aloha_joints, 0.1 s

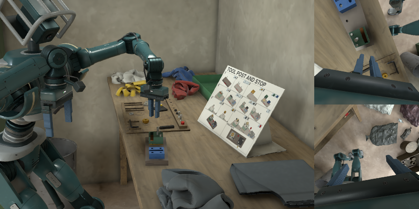R joints 134 81 -100 127 -64 112 -130, 290 -331 1059, 0 0 -100, 0 -100 0, 110. L joints 107 45 -107 106 -79 82 -50, 446 187 924, 0 -1 -100, -95 32 0, 18. Torso joints 329. Base. Camera 857 -1369 1519, -24 92 -32, 97 25 0
[1.873, 0.781, -1.865, 1.854, -1.384, 1.432, -0.866, 0.16, 2.338, 1.419, -1.753, 2.220, -1.109, 1.948, -2.260, 1.00, 0.329, 0.000, 0.000, 0.000]

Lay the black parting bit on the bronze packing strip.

[1.868, 0.922, -1.872, 1.867, -1.419, 1.462, -1.334, 0.16, 2.338, 1.418, -1.754, 2.221, -1.110, 1.948, -2.260, 1.00, 0.329, 0.000, 0.000, 0.000]
